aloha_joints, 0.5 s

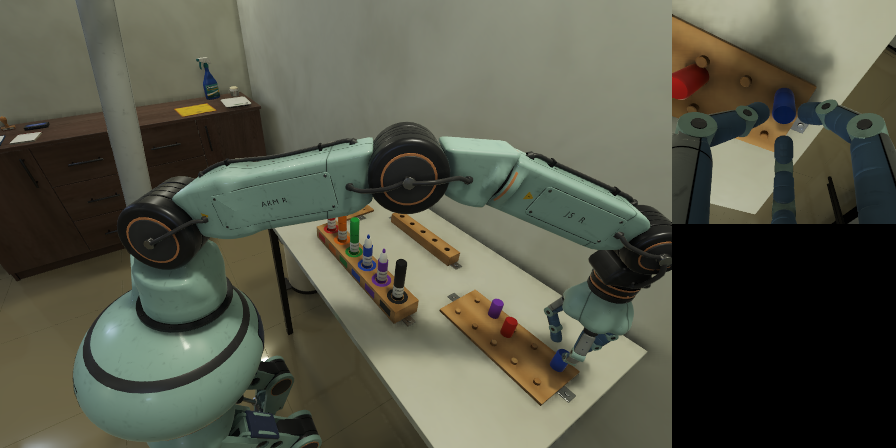R joints 36 61 44 6 68 55, 532 -404 73, -1 1 -100, -6 -100 -1, 29, tips 0 -23 146, 19 11 146, -20 11 146. Torso joints 252. Base. Camera -7 -508 609, 39 72 -58, 87 -49 -2
[0.631, 1.062, 0.770, 0.104, 1.194, 0.963, 0.20, 0.000, -0.023, 0.146, 0.019, 0.011, 0.146, -0.020, 0.011, 0.146, 0.252, 0.000, 0.000, 0.000]

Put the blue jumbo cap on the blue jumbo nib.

[0.630, 1.073, 0.775, 0.104, 1.175, 0.962, 0.20, 0.000, -0.023, 0.146, 0.019, 0.011, 0.146, -0.019, 0.011, 0.146, 0.252, 0.000, 0.000, 0.000]
